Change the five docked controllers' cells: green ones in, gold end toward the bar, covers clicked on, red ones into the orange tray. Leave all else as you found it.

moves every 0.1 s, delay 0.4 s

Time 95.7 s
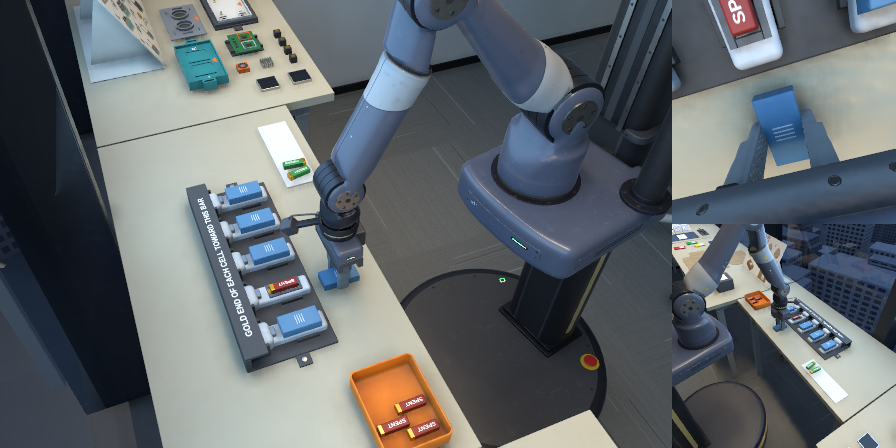C547 R504733436499600500463500593034e534597448

R500492501
R500484501
R497476499
R491472497500500500482
R477478491
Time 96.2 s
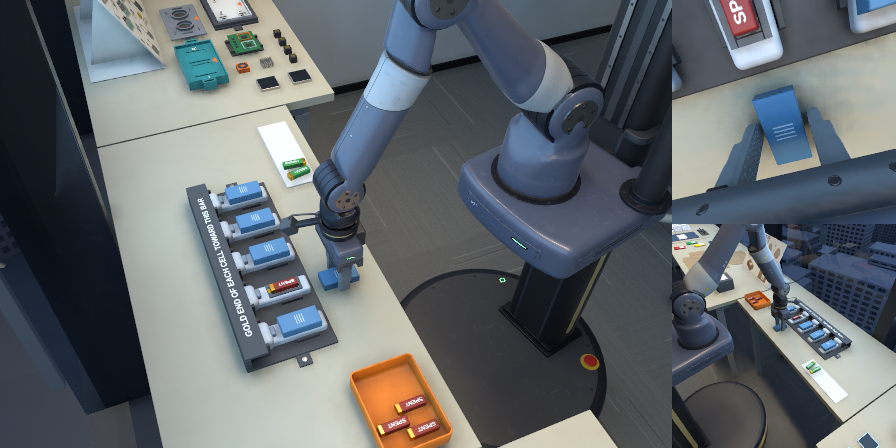C547 R504733435500600500463500593045e534597448

R462487485
R454497482
R456503483
R468507488
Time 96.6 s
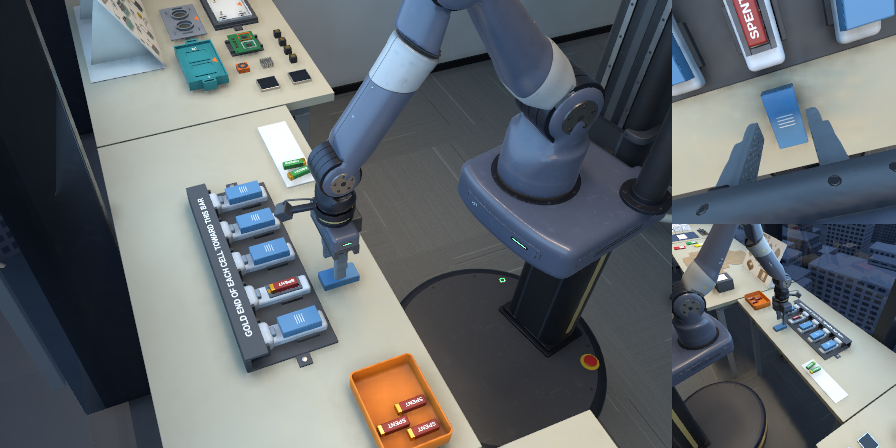C547 R501722434499600500463500593039e539591450

R482510493
R493511498
R499510500
R500506501
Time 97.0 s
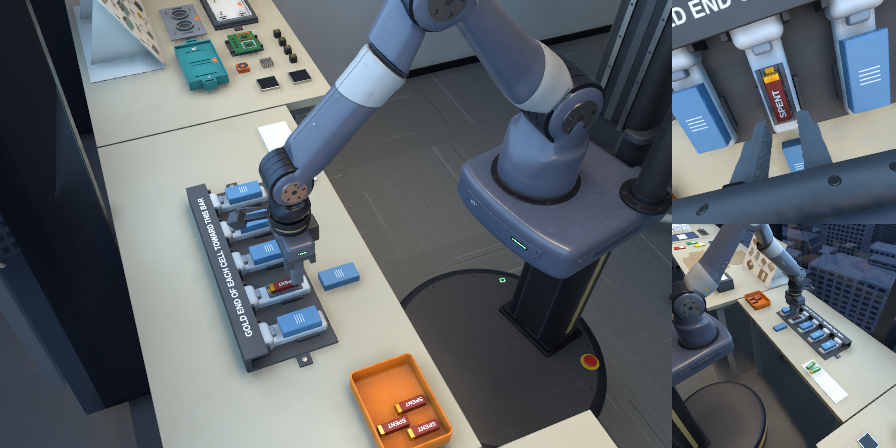C547 R483721427500600500462500593027e534597447

R501503500
hold
hold
R501499501500500500483
